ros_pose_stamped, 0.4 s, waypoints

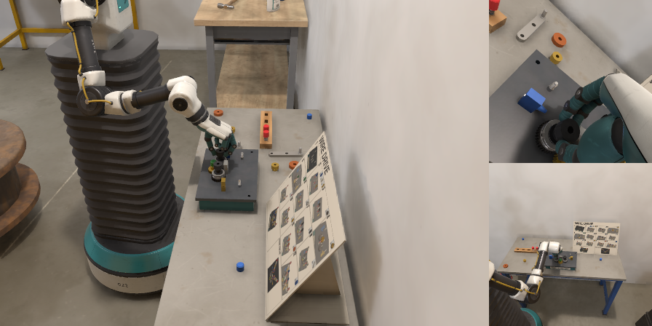R 485 -337 908, -1 0 -100, 98 22 -1, 20, tips 13 29 124, 24 64 126, 6 65 125, -9 39 59, -21 39 54. Base. Camera 795 -1506 1696, -16 81 -57, 98 19 0
pose: {position: {x: 0.4848, y: -0.3368, z: 0.9077}, orientation: {x: -0.625, y: -0.780, z: 0.006, w: 0.004}}
gripper: {position: 0.0203}
thumb: {thumb_x: 0.0135, thumb_y: 0.0290, thumb_z: 0.1237}
index: {index_x: 0.0240, index_y: 0.0638, index_z: 0.1255}
middle: {middle_x: 0.0062, middle_y: 0.0647, middle_z: 0.1246}
ring: {ring_x: -0.0095, ring_y: 0.0395, ring_z: 0.0590}
little: {little_x: -0.0210, little_y: 0.0392, little_z: 0.0536}
base: {forward: 0.0000, left: 0.0000, turn_left: 0.000}

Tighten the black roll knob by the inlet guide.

pose: {position: {x: 0.4850, y: -0.3370, z: 0.9083}, orientation: {x: -0.902, y: -0.432, z: 0.008, w: -0.001}}
gripper: {position: 0.0055}
thumb: {thumb_x: 0.0172, thumb_y: 0.0411, thumb_z: 0.1209}
index: {index_x: 0.0228, index_y: 0.0562, index_z: 0.1236}
middle: {middle_x: 0.0064, middle_y: 0.0589, middle_z: 0.1229}
ring: {ring_x: -0.0105, ring_y: 0.0407, ring_z: 0.0568}
little: {little_x: -0.0210, little_y: 0.0402, little_z: 0.0522}
base: {forward: -0.0001, left: 0.0000, turn_left: 0.000}
